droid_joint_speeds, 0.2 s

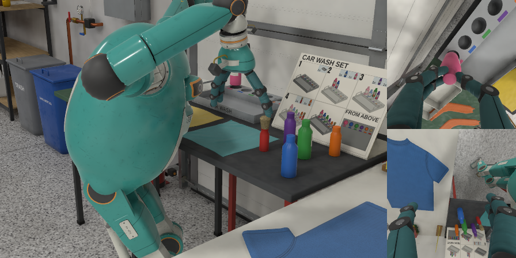R joints -48 92 97 115 -60 103 66, 289 -429 1115, 14 16 -98, -77 63 0, 126, tips 0 -75 146, 12 74 147, -12 74 147. L joints 91 110 -88 58 -69 86 -136, 335 738 985, -3 4 -100, -24 -97 -3, 14, tips 0 15 145, 12 -14 146, -12 -19 147. Torso joints 436. Base. Camera 218 -1568 1468, -3 94 -34, 100 3 -1

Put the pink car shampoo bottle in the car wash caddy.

[0.00, 0.00, 0.00, 0.00, 0.00, 0.00, 0.01, 0.00, 0.000, 0.000, 0.000, 0.000, 0.000, 0.000, 0.000, 0.000, 0.000, -0.10, 0.02, -0.07, 0.14, 0.09, -0.18, 0.07, 1.00, 0.000, 0.000, 0.000, 0.000, 0.000, 0.000, 0.000, 0.000, 0.000, 0.000, 0.000, 0.000, 0.00]
